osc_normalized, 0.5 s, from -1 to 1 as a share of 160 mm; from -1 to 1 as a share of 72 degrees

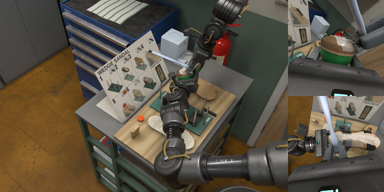R 542 -97 334, 31 15 -94, 35 -94 -3, 17. L 554 -123 253, 23 -95 -21, -86 -30 41, 74. Base. Camera 251 726 1096, 36 -56 -74, -85 -53 0

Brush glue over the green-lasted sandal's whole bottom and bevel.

[0.090, 0.114, 0.046, -0.188, 0.197, 0.095, 1.00, 0.000, 0.004, 0.033, 0.058, 0.004, 0.002, -0.18, 0.000, 0.000, 0.000]
